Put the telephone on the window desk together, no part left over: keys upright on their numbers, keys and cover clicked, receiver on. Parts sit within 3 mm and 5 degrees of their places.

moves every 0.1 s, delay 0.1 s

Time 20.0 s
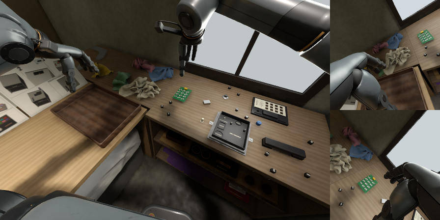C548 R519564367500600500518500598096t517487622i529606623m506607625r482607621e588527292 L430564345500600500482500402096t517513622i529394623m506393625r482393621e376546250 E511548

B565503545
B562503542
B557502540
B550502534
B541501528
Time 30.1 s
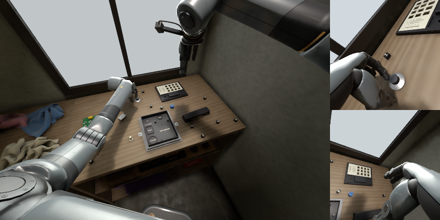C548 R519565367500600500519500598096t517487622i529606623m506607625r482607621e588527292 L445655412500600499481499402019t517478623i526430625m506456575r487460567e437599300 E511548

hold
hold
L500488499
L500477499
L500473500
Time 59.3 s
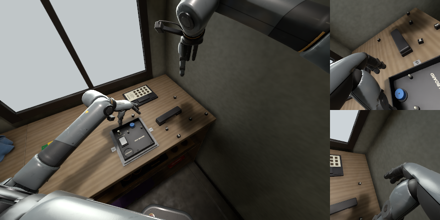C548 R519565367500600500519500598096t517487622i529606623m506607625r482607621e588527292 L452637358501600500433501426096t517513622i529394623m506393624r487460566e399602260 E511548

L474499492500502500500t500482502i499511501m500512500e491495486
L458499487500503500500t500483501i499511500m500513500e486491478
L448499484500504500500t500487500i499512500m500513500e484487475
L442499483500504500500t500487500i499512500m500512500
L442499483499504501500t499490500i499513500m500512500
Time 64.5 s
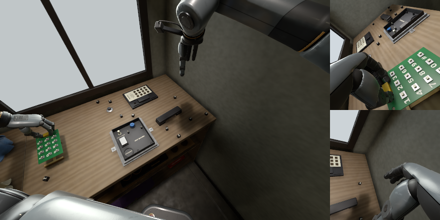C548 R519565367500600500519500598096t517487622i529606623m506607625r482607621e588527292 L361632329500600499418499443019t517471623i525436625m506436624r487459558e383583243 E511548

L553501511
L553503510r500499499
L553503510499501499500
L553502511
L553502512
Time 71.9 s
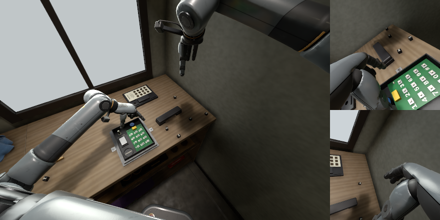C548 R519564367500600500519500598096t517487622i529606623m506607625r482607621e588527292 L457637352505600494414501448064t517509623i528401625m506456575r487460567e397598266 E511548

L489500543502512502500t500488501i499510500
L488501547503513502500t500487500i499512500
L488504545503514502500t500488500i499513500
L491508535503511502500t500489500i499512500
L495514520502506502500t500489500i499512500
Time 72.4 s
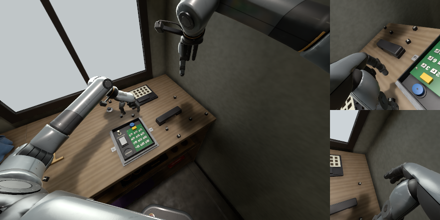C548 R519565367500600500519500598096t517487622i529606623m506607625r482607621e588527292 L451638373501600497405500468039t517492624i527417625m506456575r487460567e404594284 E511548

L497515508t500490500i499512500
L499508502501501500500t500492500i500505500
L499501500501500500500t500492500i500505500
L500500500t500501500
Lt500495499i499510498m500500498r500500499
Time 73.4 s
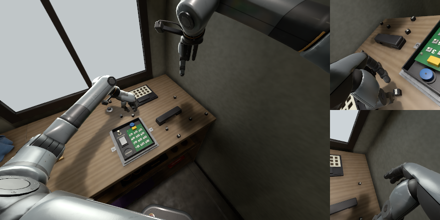C548 R519564367500600500519500598096t517487622i529606623m506607625r482607621e588527292 L449648379500600499404499473012t517474623i525436625m506456575r487460567e409595290 E511548

L501521500
L500511500
hold
L500499499
hold
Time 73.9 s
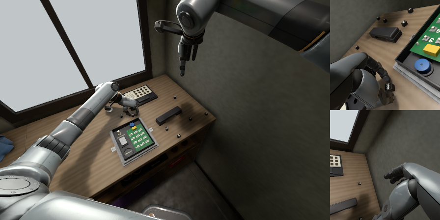C548 R519565367500600500519500598096t517487622i529606623m506607625r482607621e588527292 L449655379500600499404499473011t517473623i525435625m506456575r487460567e411596290 E511548

hold
Lt500496500i500505500
hold
Lt500496500i500506500
Lt500496500i500506500
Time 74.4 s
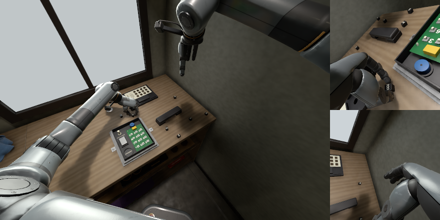C548 R519565367500600500519500598096t517487622i529606623m506607625r482607621e588527292 L449655378500600499404499473006t517470623i525439625m506456575r487460567e411596290 E511548

Lt500496500i500506500
Lt499500500i500502499
Lt500496499i499505498m500500498r500500498
Lm500500497r500500497
Lt501494498i499506498m500500497
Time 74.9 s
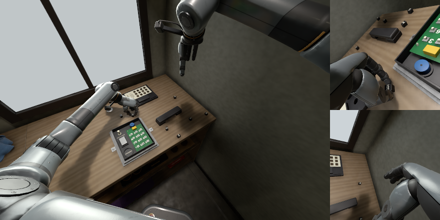C548 R519565367500600500519500598096t517487622i529606623m506607625r482607621e588527292 L449655379500600499404499473003t516469624i524442625m506456574r487460566e411596290 E511548

L500498500m500500497r500500497
L500492500m500500497r500500497
L500480500t501495499m500500497
L501470498500501500500
L503464494500504500500m500500498r500499498
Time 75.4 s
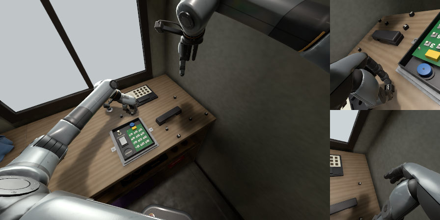C548 R519565367500600500519500598096t517487622i529606623m506607625r482607621e588527292 L449649379500600499404499473002t516468623i524443625m506456569r487460562e410595289 E511548

L507467485500509500500
L513479468500518500500
L519492454500526500500
L522498449499529500500
L523500448499530500500
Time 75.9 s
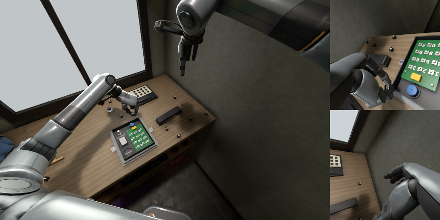C548 R519564367500600500519500598096t517487622i529606623m506607625r482607621e588527292 L458637361499600500400499509002t516468623i524443625m506456568r487459560e403593285 E511548

L523501448499531500500
L522502450499530500500
L519506454499526500500
L515511464499521500500
L509517478499513499500
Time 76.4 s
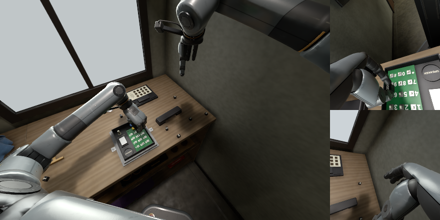C548 R519564367500600500519500598096t517487622i529606623m506607625r482607621e588527292 L468639336499600501417499556002t516468623i524443625m506456568r487459560e402595281 E511548

L504518490499506499500
L502511497
Lt502495499
hold
hold
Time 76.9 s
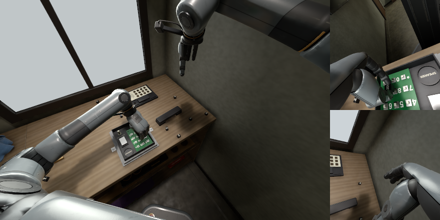C548 R519565367500600500519500598096t517487622i529606623m506607625r482607621e588527292 L470644334500600500420500560002t517468623i524443625m506456568r487459560e402597280 E511548

L499502500498498500500
L498504501497497499500
L499504501498497499500
L500504500
L500505499500500500500
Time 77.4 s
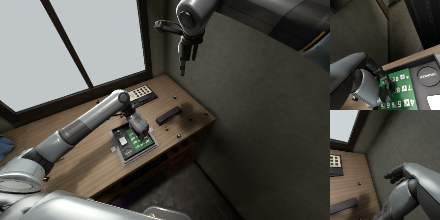C548 R519565367500600500519500598096t517487622i529606623m506607625r482607621e588527292 L469646334501600497418502557002t517468623i524443625m506456568r487459560e403597279 E511548

L500505499
hold
hold
L500500500
hold
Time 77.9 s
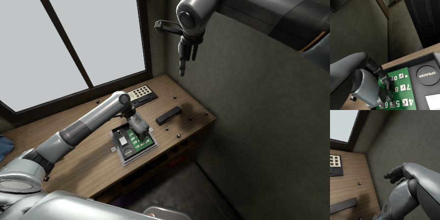C548 R519565367500600500519500598096t517487622i529606623m506607625r482607621e588527292 L469647334501600497418502557002t517468623i524443625m506456568r487459560e403598279 E511548

Lt501496499i499504499
Lt501499500i500501500
Lt500501500i500499500
Lt500502500
Lt500502500i500498500
Lt500503500i500498500
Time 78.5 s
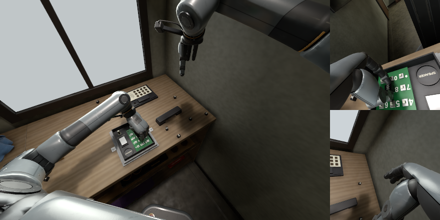C548 R519565367500600500519500598096t517487622i529606623m506607625r482607621e588527292 L469647334501600497418502557005t517470624i525441625m506456568r487459560e403598279 E511548

Lt500502500i500498500
Lt499500500i500497500m500500503r500501503
Lt500499500m500500505r500501505
Lm500500506r500501505
L500499500
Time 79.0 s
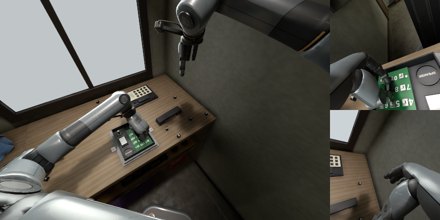C548 R519565367500600500519500598096t517487622i529606623m506607625r482607621e588527292 L469647334501600497418502557008t517471624i525437625m506456571r487460564e403598279 E511548

L500493500r500500502
L500488500m500500501
L500491500
hold
L500499500
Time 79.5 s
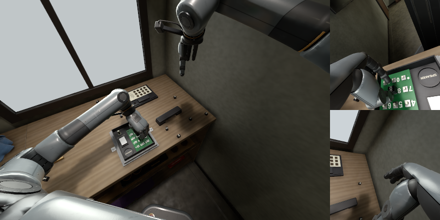C548 R519565367500600500519500598096t517487622i529606623m506607625r482607621e588527292 L469644334501600497418502557008t517471624i525437625m506456574r487460566e402597280 E511548

hold
L499500501
L495499506501500501500
L492499510503500501500
L494501508
L498504503
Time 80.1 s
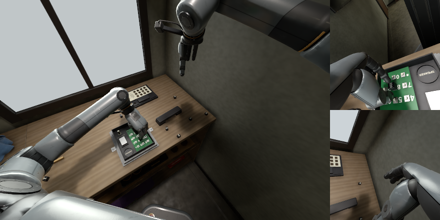C548 R519565367500600500519500598096t517487622i529606623m506607625r482607621e588527292 L467643337500600499418500557008t517471624i525437625m506456575r487460566e402596280 E511548

L500508500
L500511500
L499510500500500501500i500499500
hold
hold
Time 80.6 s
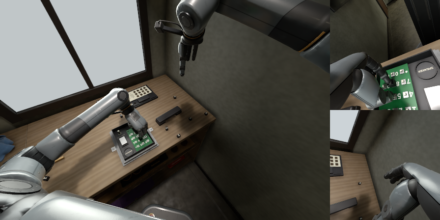C548 R519564367500600500519500598096t517487622i529606623m506607625r482607621e588527293 L467645338500600499418500557007t517471624i525439624m506456575r487460566e403596282 E511548

Li500497501
L498506501t500503500i501493501
L500493501501499501500t500504500i501491501
L505479501501495500500i501490501
L520476502501483500500i500497500
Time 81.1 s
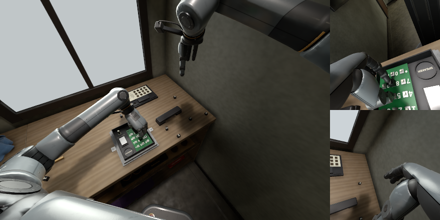C548 R519565367500600500519500598096t517487622i529606623m506607625r482607621e588527292 L467644337499600499418500557012t517473624i525434625m506456575r487460566e403596281 E511548

L535485502500472500500i500501500
L543494502500466500500i500503500
L545498504500463500500
L545500505500463500500
L546501504501463499500e522522491
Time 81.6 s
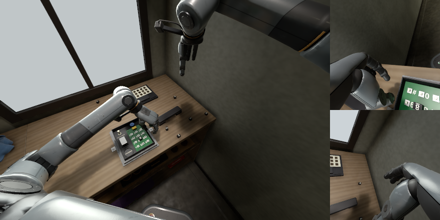C548 R519564367500600500519500598096t517487622i529606623m506607625r482607621e588527292 L484637339499600499401499510014t517475624i525432625m506456575r487460566e405600279 E511548

L546500503501463499500e529524491
L546500503501463499500e535524493
L547501504501463500500e542524495
L545503504501464500500
L534511503502473500500
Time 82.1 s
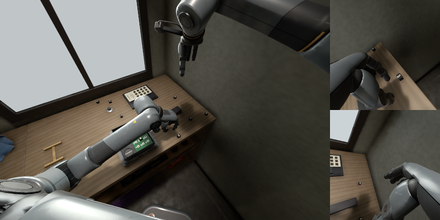C548 R519565367500600500519500598096t517487622i529606623m506607625r482607621e588527292 L511638342499600498421498439014t517475624i525432625m506456575r487460566e427615275 E511548

L521518501502484500500
L509514500501492500500
hold
hold
hold
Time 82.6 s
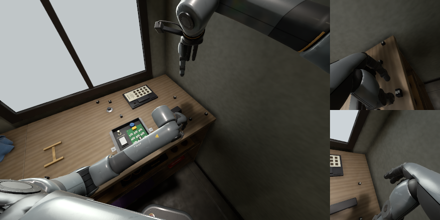C548 R519565367500600500519500598096t517487622i529606623m506607625r482607621e588527292 L519644342500600499436499423014t517475624i525432625m506456575r487460566e434617273 E511548

L500512500500501500500
L500523500500502500500
L500527500
L500523500
L500514499
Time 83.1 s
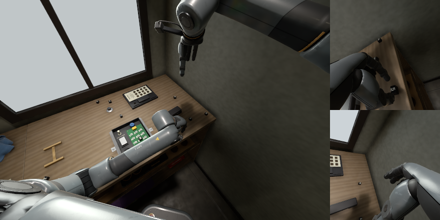C548 R519565367500600500519500598096t517487622i529606623m506607625r482607621e588527292 L519653342500600499434499425014t517475624i525432625m506456575r487460566e433618271 E511548

L500505499
hold
hold
Lt500498500i500503500
Lt500495500i499506500
hold
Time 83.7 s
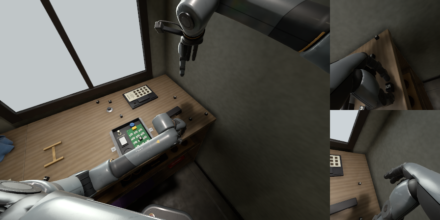C548 R519565367500600500519500598096t517487622i529606623m506607625r482607621e588527292 L519655342500600499434499425013t517474624i525434625m506456575r487460566e433618270 E511548

Lt500496500i499506500
Lt500496500i499506500
Lt500498500i500504500
Lt501496499i500504498m500500499
Li500505498m500500497r500500497
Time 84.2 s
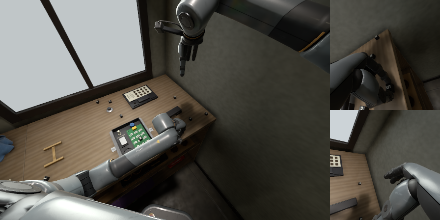C548 R519565367500600500519500598096t517487622i529606623m506607625r482607621e588527292 L519655342500600499434499425006t516470624i525440626m506456575r487460566e433618270 E511548

Lt501493498i500507498
L500498500m500500497r500500497
L500495500m500500497r500500497
L500482500
L500470500500501500500
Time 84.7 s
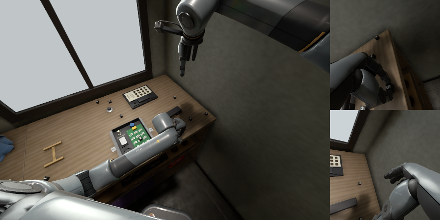C548 R519565367500600500519500598096t517487622i529606623m506607625r482607621e588527292 L519654342500600499434499425005t516469623i525440626m506456570r487460562e433618271 E511548

L495464499500509500500
L489466499500519500500t501494499m500500499r500499499
L483477499500528500500
L479489499500535500500
L477496499499538500500
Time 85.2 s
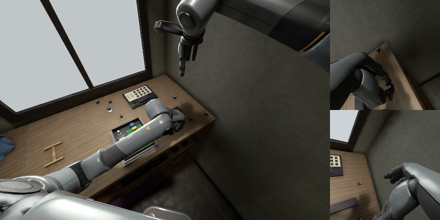C548 R519565367500600500519500598096t517487622i529606623m506607625r482607621e588527292 L513638342499600500414500449005t516469624i525440626m506456568r487459561e422611279 E511548

L477499499499538500500
L477500499499538500500e486481518
L478500499499539500500e493483518
L478500499499539500500
L477500499499538500500
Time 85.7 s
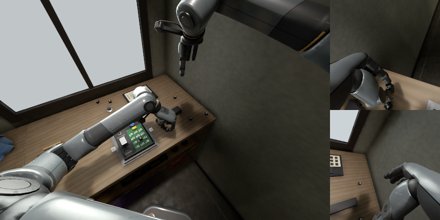C548 R519565367500600500519500598096t517487622i529606623m506607625r482607621e588527292 L502637341499600500401499511005t516469624i525440626m506456568r487459560e416602287 E511548

L477500499499538500500
L477500499500538500500
L477500498500539500500
L477500498499539500500e506482519
L478500498499539501500e500470523
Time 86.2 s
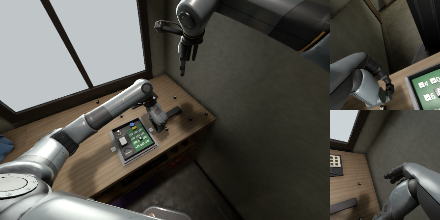C548 R519565367500600500519500598096t517487622i529606623m506607625r482607621e588527292 L490637340500600501432499573005t516469624i525440626m506456568r487459560e417594297 E511548

L477500498499538501500e497460526
L476500499499538501500e497456524
L477500499500538500500e499458520
L477500498500538500500e501460517
L477500498500538501500e501462513
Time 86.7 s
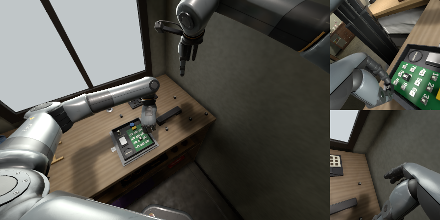C548 R519565367500600500519500598096t517487622i529606623m506607625r482607621e588527292 L477637339500600500505500600005t516469624i525440626m506456568r487459560e416570310 E511548

L477502498500537501500e501469509
L478506498500536501500e499480504
L484514499500527500500t502494499e500495501
L491520499500517500500
L496515499500508500500
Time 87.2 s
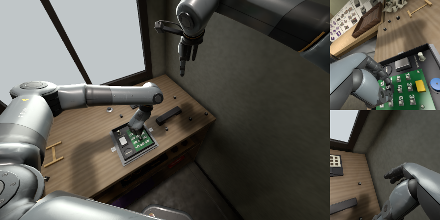C548 R519565367500600500519500598096t517487622i529606623m506607625r482607621e588527292 L466640338500600500559500581005t516469624i525440626m506456568r487459560e416561312 E511548

hold
hold
hold
L500501500500499501500
L500503501500498501500
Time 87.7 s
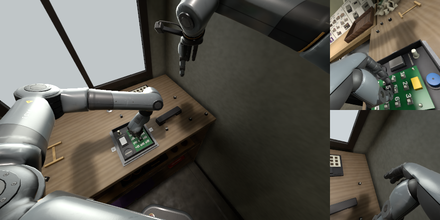C548 R519565367500600500519500598096t517487622i529606623m506607625r482607621e588527292 L465644338500600500564500577005t516469624i525440626m506456568r487459560e416563312 E511548

L500505501
L500505500
L500505499
L500504499
L500502500
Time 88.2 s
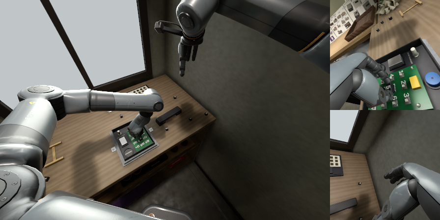C548 R519565367500600500519500598096t517487622i529606623m506607625r482607621e588527292 L465647338499600500563500578005t516469624i525440626m506456568r487459560e417564312 E511548

L500501500
hold
hold
Lt502495499i500505498
Lt501498500i500502500
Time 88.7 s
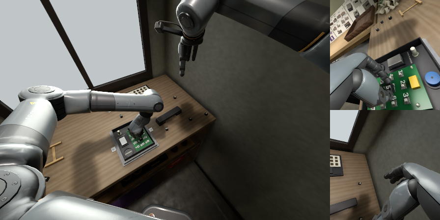C548 R519565367500600500519500598096t517487622i529606623m506607625r482607621e588527292 L465647338499600500563500578005t517470624i525440625m506456568r487459560e417565312 E511548

Lt500501500i500499500
Lt500501500i500499500
Lt500502500i500498500
Lt500502500i500498500
Lt500504500i501495500m500500501r500500501
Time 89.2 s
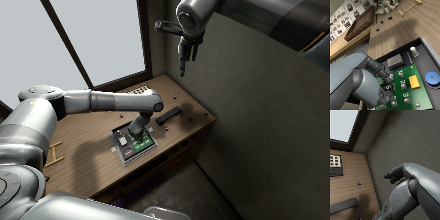C548 R519565367500600500519500598096t517487622i529606623m506607625r482607621e588527292 L465647338499600500563500578009t517472624i525438626m506456568r487459560e417565312 E511548

Lt500502499i500496499m500500504r500501503
Lt500500499i500498499m500500505r500501505
Lt500499500m500500504
L500499500t500499500m500500503r500500503
L500493500
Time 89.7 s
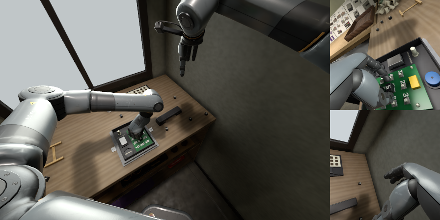C548 R519565367500600500519500598096t517487622i529606623m506607625r482607621e588527292 L465647338499600500563500578011t517473624i525435625m506456573r487460565e417565312 E511548

L500488500
L500490500
hold
hold
hold
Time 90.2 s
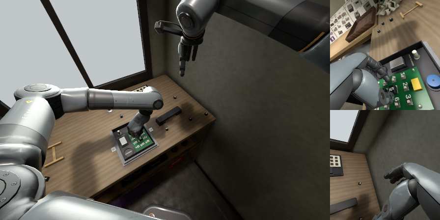C548 R519565367500600500519500598096t517487622i529606623m506607625r482607621e588527292 L465644338499600500563500578011t517473623i525435625m506456575r487460566e416563312 E511548

L508500506
L514499511
L511501508500500499500
L504505503
L500509500
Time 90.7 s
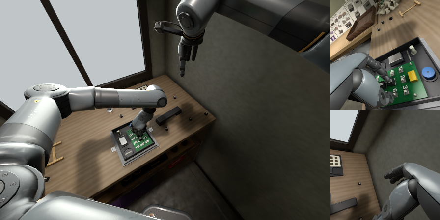C548 R519565367500600500519500598096t517487622i529606623m506607625r482607621e588527292 L469644341500600500563500578011t517473623i525435625m506456575r487460566e420564314 E511548

L499510499
L499509499500500500500
hold
Li500497502
Li500496502
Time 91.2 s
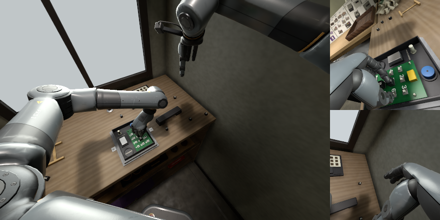C548 R519565367500600500519500598096t517487622i529606623m506607625r482607621e588527293 L469645342499600500563500578010t517473623i525437624m506456575r487460566e421565315 E511548

R501502500 L500506500i500495502
R511510491 L502492501500497499500e499491502
R523518481 L505478503500493499500i500494502e499479504
R534524472 L516476508500481499500i500499500e508483507
R540527465 L527485510500469500500i500501499e514496506
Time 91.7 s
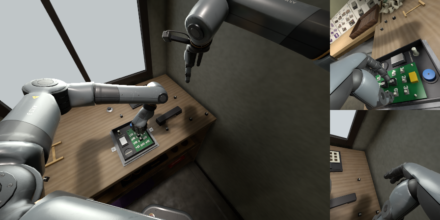C548 R528571359500600500519500598096t517487622i529606623m506607625r482607621e599530286 L473639343500600500551500586012t517473623i525432626m506456575r487460566e422559315 E511548

R541529463 L531494511500463500500i500502499e517505506
R539530465 L530499513500461499500e513505504
R538530466 L529501514500461499500
R538530465 L529500514500462499500
R539529464 L530500513500462500500
